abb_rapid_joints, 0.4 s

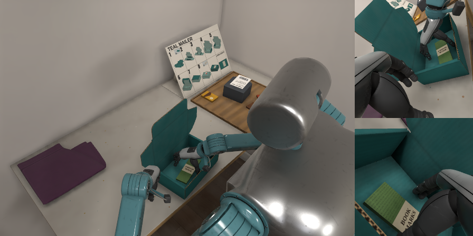R joints 29 25 -55 113 6 -76 46, 430 -70 838, 3 0 -100, 97 26 3, 92, tips 15 -7 125, 21 101 126, 4 100 125. L joints 28 48 -29 132 60 -72 -1, 389 154 974, 5 -7 -100, -58 81 -8, 60, tips 15 -9 124, 21 -84 125, 4 -84 125. Torso joints 344. Base. Camera -54 513 1818, 50 -54 -67, -73 -68 0
T_ROB_R: MoveAbsJ [28.5,25.1,-55.3,113.0,6.4,-76.3,46.0], vmax, fine, tool0;
T_ROB_R: g_MoveTo 92.3;
T_ROB_R: Set_thumb [15.2,-6.8,124.6];
T_ROB_R: Set_index [20.9,100.6,125.8];
T_ROB_R: Set_middle [4.2,100.4,125.0];
T_ROB_L: MoveAbsJ [28.0,48.3,-28.8,131.9,60.3,-72.5,-0.5], vmax, fine, tool0;
T_ROB_L: g_MoveTo 60.2;
T_ROB_L: Set_thumb [14.6,-8.8,124.3];
T_ROB_L: Set_index [21.1,-84.2,125.4];
T_ROB_L: Set_middle [4.5,-83.9,125.1];
Set_torso [343.9];
Set_base [0.0,0.0,0.0];

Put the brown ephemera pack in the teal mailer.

T_ROB_R: MoveAbsJ [33.6,25.9,-50.9,122.8,13.4,-88.7,44.2], vmax, fine, tool0;
T_ROB_R: Set_thumb [15.0,-7.2,124.3];
T_ROB_R: Set_index [20.8,99.8,125.8];
T_ROB_R: Set_middle [4.1,100.1,125.0];
T_ROB_L: MoveAbsJ [28.0,48.2,-28.9,132.0,60.2,-72.5,-0.5], vmax, fine, tool0;
T_ROB_L: g_MoveTo 60.0;
T_ROB_L: Set_index [21.1,-83.9,125.4];
T_ROB_L: Set_middle [4.5,-83.6,125.2];
Set_base [0.0,-0.1,0.0];
